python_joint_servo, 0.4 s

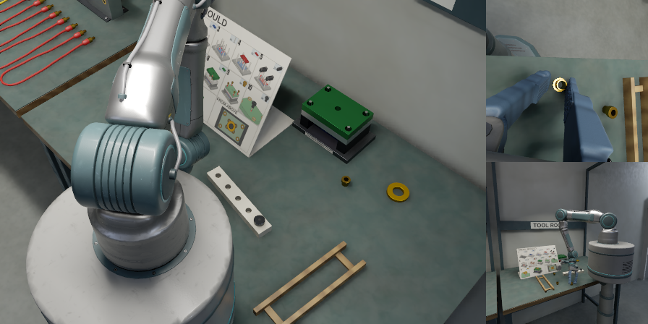R joints -37 77 125 -66 -33 113, 176 262 20, -39 33 -86, 33 92 20, 29. Torso joints 438. Base. Camera -178 -449 1156, 43 44 -79, 71 -70 0
arm.servo_j([-0.644, 1.346, 2.184, -1.144, -0.573, 1.975])
arm.gripper.move(0.029)
torso.move(0.438)
base.move(0.000, 0.000, 0.000)

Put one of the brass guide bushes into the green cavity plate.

arm.servo_j([-0.643, 1.349, 2.183, -1.139, -0.575, 1.957])
arm.gripper.move(0.000)
